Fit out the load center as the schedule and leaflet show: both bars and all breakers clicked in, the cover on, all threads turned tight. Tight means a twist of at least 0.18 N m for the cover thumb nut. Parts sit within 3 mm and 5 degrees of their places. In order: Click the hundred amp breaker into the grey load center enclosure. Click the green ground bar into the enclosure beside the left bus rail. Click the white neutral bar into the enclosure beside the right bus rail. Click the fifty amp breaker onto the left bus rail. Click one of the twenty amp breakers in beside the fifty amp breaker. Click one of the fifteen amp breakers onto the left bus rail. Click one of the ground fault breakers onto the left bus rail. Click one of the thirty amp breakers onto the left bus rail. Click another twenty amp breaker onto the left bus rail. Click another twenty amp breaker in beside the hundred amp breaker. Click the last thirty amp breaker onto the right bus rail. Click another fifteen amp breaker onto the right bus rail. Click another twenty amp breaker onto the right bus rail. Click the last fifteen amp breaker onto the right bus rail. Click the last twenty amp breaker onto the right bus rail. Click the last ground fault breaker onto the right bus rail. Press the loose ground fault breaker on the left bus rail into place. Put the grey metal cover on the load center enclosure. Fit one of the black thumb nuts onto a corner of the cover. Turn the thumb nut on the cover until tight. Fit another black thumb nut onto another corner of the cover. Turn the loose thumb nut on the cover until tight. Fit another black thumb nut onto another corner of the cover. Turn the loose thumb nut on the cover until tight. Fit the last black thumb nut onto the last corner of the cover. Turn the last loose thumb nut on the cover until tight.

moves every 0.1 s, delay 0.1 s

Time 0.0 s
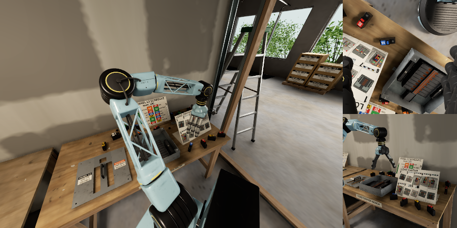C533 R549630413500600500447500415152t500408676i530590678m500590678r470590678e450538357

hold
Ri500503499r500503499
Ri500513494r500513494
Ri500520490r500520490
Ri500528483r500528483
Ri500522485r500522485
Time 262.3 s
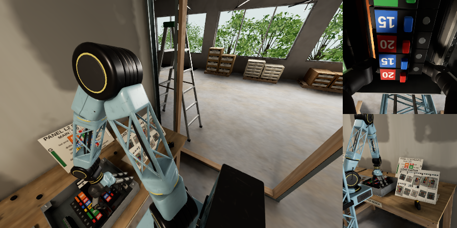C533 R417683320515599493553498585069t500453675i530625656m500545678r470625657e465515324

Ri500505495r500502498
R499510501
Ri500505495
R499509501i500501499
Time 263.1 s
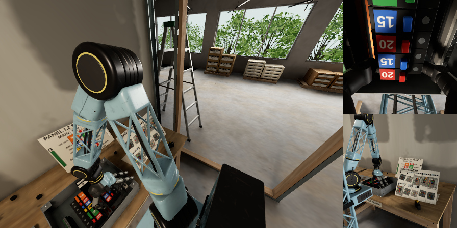C533 R418683320515599493553498585069t500452675i530628654m500544677r470625657e466514324

hold
Rt500500499i500499502m500485498
Rt500491500m500508500
Rt500488500i500500501m500512500
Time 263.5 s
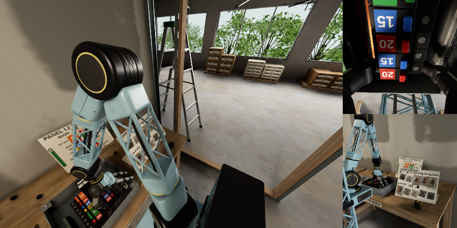C533 R418683320515599493553498585070t500451675i530626655m500544678r470625657e466514323

Rt500488499m500513499
R500500500t500498500i500501499m500506500r500502498
Rt500502500i500502498m500497500
Rt500506500m500493500
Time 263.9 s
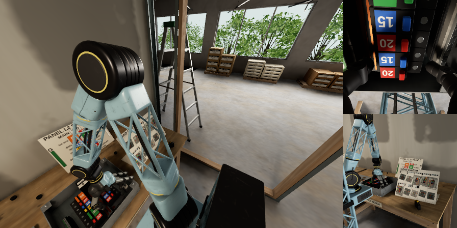C533 R418682320515599493553498585089t500444675i530625657m500556677r470625657e467514323

Rt500509500m500493500
Rt500505500
Rt500500501
Rt500497501
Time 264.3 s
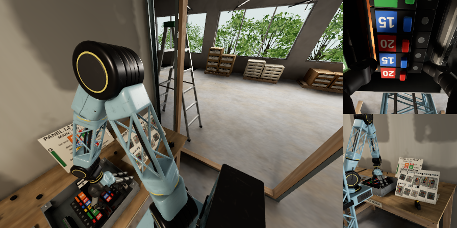C533 R418682320514599493553498585075t500450675i530625656m500549678r470625657e467514323

Rt500496501
Rt500498500
R500497501
R499493501
R498487502
R498481503
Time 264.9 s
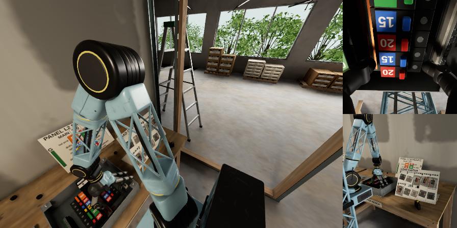C533 R418681320514599493553498585078t500447676i530625656m500548678r470625657e468513322

R498471505
R501466510500501500500
R514472527500503499500
R528484544500506499500
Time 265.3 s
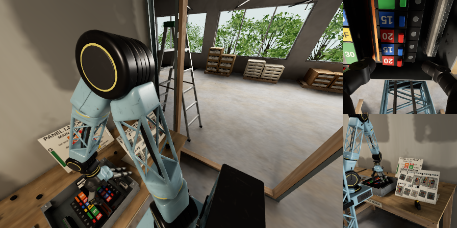C533 R417670323514599493553498584078t500447676i530625656m500548678r470625657e476509315

R538496555500508499500e520497504
R541503556500509499500
R542507555500510499500
R542508555501511499500
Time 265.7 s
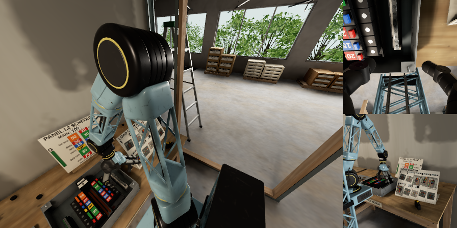C533 R430666342514599492562498579078t500447676i530626656m500548678r470625657e485508315

R542508555502511498500
R542508555502511498500
R541508556501512498500e510507527
R542508556501512498500e511508530
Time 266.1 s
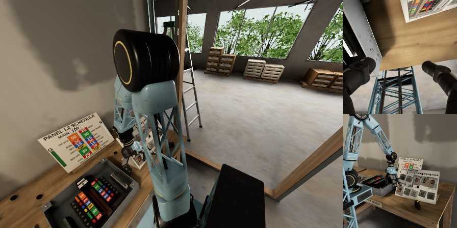C533 R447670365514599490573497568078t500447676i530626656m500548678r470625657e488509323

R542508556501512498500e510509530
R542508555502512498500e509510530
R542508555502512498500
R542508555501511499500
